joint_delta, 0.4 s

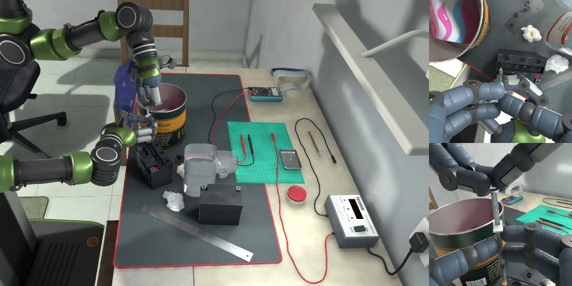R joints -27 -11 85 90 -65 -9, 417 122 176, 60 78 -14, 79 -61 0, 0, tips 0 -9 128, 12 8 130, -12 8 130. L joints -6 -10 126 31 -88 135, 417 123 228, 0 -1 -100, 53 -85 1, 0, tips 0 6 129, 12 -5 130, -12 -6 131. Torso joints 724. Base. Camera 555 -709 862, 5 74 -67, 100 0 7

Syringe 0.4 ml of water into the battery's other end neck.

R499505479507501483500t500510494i500490494m500491494 L499493490500515493500t500498499i500501500m500502499 B500500500
